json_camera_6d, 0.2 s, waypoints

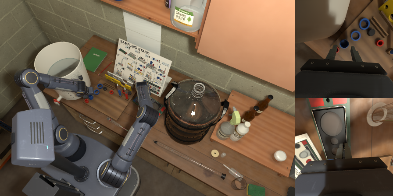R -24 38 1559, 4 47 88, -62 70 -35, 5. L -417 -23 1562, -3 19 98, 99 -15 6, 45. Base. Camera 1448, -2 -46 -89
{"right": {"position": [-0.024, 0.038, 1.559], "rotation": [0.784, 0.531, -0.322, -0.620, 0.702, -0.351], "gripper": 0.005}, "left": {"position": [-0.417, -0.023, 1.562], "rotation": [-0.163, -0.969, 0.187, 0.986, -0.155, 0.056], "gripper": 0.045}, "base": [0.000, 0.000, 0.000]}

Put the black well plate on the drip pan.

{"right": {"position": [-0.025, 0.039, 1.561], "rotation": [0.783, 0.522, -0.338, -0.620, 0.701, -0.353], "gripper": 0.001}, "left": {"position": [-0.417, -0.023, 1.562], "rotation": [-0.159, -0.970, 0.185, 0.987, -0.152, 0.055], "gripper": 0.045}, "base": [0.000, 0.000, 0.000]}
